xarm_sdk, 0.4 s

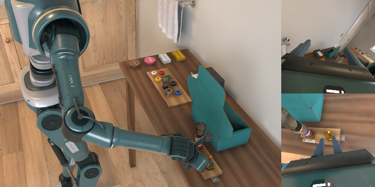R 407 -588 60, 62 18 -77, 26 -97 -1, 26. L 388 209 520, 65 -76 -7, -73 -64 23, 110. Base. Camera -71 -1198 962, 29 72 -63, 93 -38 -1
right.set_servo_cartesian([406.9, -587.5, 59.8, -179.1, -40.1, 14.4])
right.set_gripper_position(199)
left.set_servo_cartesian([387.9, 208.5, 519.7, 106.6, -75.9, 24.3])
left.set_gripper_position(850)
base.move(0.0, 0.0, 0.0)

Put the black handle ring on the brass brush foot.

right.set_servo_cartesian([367.6, -514.5, 88.1, -179.8, -37.1, 17.8])
right.set_gripper_position(354)
left.set_servo_cartesian([387.6, 208.6, 520.0, 106.6, -75.9, 24.3])
base.move(-0.2, 0.1, 0.0)
